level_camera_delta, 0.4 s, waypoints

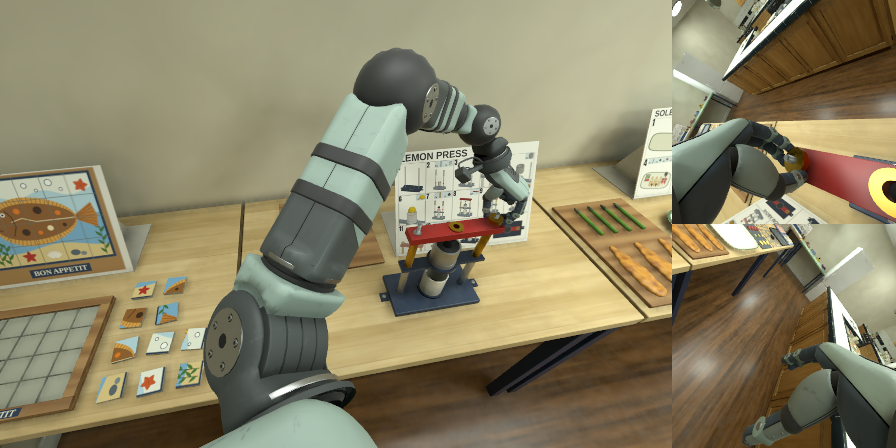R 445 370 -119, 0 100 0, 100 0 0, 81, tips 13 -8 103, 20 86 105, 5 88 106, -9 34 55. L 337 435 435, 0 100 1, -90 0 44, 18, tips 15 -23 104, 21 -57 106, 5 -51 104, -9 -35 48. Base. Head 65 46. Camera 1552, 0 73 69, 100 0 0

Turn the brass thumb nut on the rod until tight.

R499500499500500500500t500500500i500502500m500500500r500500500 L499499497499514501485t497475490i497518494m500508496r500499499 B500500500
